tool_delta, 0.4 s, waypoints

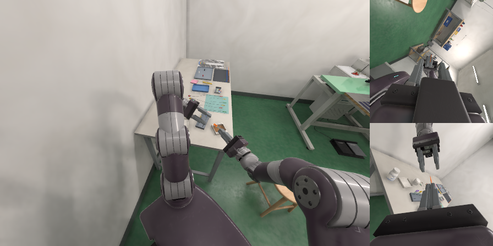R 183 479 382, -44 2 90, 47 -84 25, 0. L 112 458 449, 85 36 -39, 47 -85 24, 40. Camera 767, 0 74 68, 100 0 0

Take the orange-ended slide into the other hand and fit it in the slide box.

R469453501500500500501 L522451520
